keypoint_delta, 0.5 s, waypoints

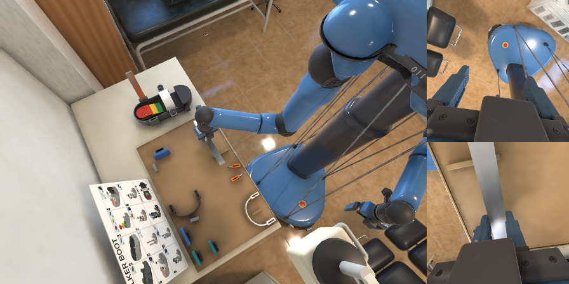R -43 1060 407, 0 100 0, -86 0 -50, 27. L 572 1017 50, 0 100 0, -78 0 63, 94. Base. Camera 1121, -1 94 34, 100 1 0

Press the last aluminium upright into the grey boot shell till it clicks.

R500483500477501487523501513 B500500500
